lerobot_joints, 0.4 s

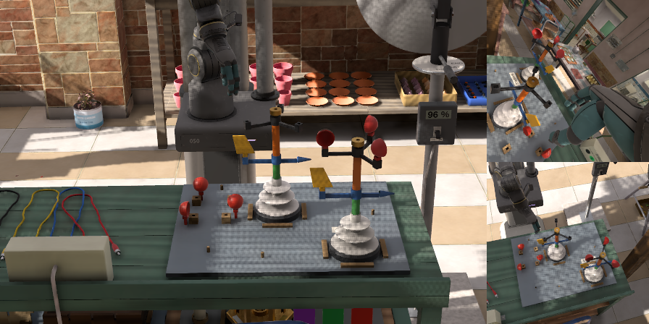R joints -36 3 -33 89 17 54 -22, 509 85 1205, -1 3 -100, 94 35 0, 52, tips 12 7 104, 17 71 106, 4 72 105. Torso joints 586. Base. Camera 2282 200 1891, -89 -4 -45, -3 100 -3
{"j1.pos": -36.0, "j2.pos": 3.4, "j3.pos": -32.8, "j4.pos": 88.7, "j5.pos": 16.6, "j6.pos": 54.1, "j7.pos": -21.7, "grip.pos": 64, "thumb_x.pos": 12.2, "thumb_y.pos": 6.9, "thumb_z.pos": 104.5, "index_x.pos": 17.3, "index_y.pos": 71.2, "index_z.pos": 105.7, "middle_x.pos": 3.7, "middle_y.pos": 71.7, "middle_z.pos": 105.5, "t1.pos": 586.4, "forward.pos": 0.0, "left.pos": 0.0, "turn_left.pos": 0.0}

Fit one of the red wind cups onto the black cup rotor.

{"j1.pos": -19.1, "j2.pos": 23.8, "j3.pos": -28.6, "j4.pos": 77.0, "j5.pos": 46.2, "j6.pos": 62.8, "j7.pos": -61.4, "grip.pos": 65, "thumb_x.pos": 12.3, "thumb_y.pos": 6.9, "thumb_z.pos": 104.5, "index_x.pos": 17.7, "index_y.pos": 71.8, "index_z.pos": 105.7, "middle_x.pos": 3.9, "middle_y.pos": 71.1, "middle_z.pos": 105.3, "t1.pos": 586.4, "forward.pos": 0.0, "left.pos": 0.0, "turn_left.pos": 0.0}
